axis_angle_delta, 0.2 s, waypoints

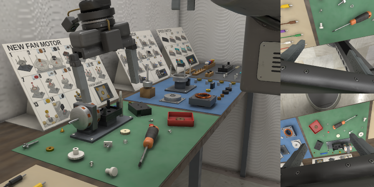R 317 -13 371, 0 0 -100, 0 100 0, 110. L 369 267 207, -11 -13 -99, -39 -91 16, 110. Base. Camera 57 739 345, 45 -86 -26, -89 -46 -1

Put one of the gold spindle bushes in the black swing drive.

right position: 0.0 0.0 0.0
left position: 1.1 1.1 0.6; rotation: 0.72 -0.48 0.50 5.9
base: 0.0 0.0 0.0
